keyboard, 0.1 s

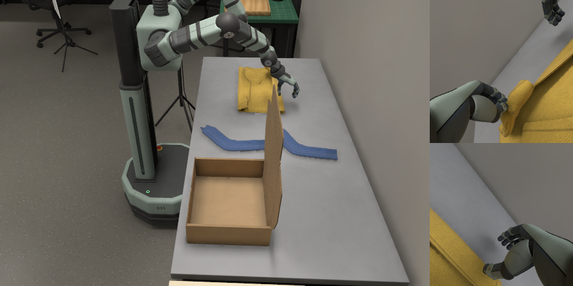R 323 859 1427, 0 100 0, 100 0 -3, 50, tips 12 8 104, 18 71 105, 4 71 105, -11 71 102. L 271 839 1683, 16 99 -1, -99 16 4, 0, tips 14 -44 100, 19 -51 106, 4 -46 104, -10 -43 102. Base. Camera 1702, 0 63 78, 100 0 0

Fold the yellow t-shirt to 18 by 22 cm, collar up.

L> a6 f1 l1
